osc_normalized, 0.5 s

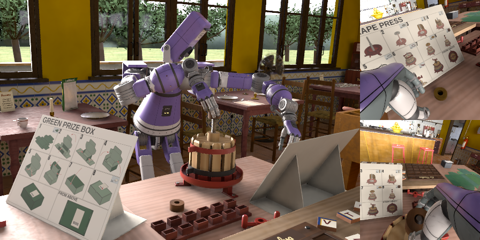R 575 27 318, 10 39 -91, 97 -25 0, 44, tips 15 16 124, 24 75 125, 6 74 126, -11 43 56. L 582 386 134, 0 -34 -94, -100 0 0, 30, tips 15 -24 125, 23 -69 125, 6 -69 125, -10 -40 66. Base. Camera 1905 -625 616, -91 34 -22, 35 94 3

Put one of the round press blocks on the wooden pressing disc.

[0.001, 0.001, -0.312, 0.000, 0.000, 0.000, 0.40, 0.000, 0.000, 0.000, 0.000, 0.000, 0.000, 0.000, 0.000, 0.000, 0.000, 0.000, 0.000, 0.000, 0.000, 0.000, 0.000, 0.000, 0.000, 0.38, 0.000, 0.000, 0.000, 0.000, 0.000, 0.000, 0.000, 0.000, 0.000, 0.000, 0.000, 0.000, 0.000, 0.000, 0.000]
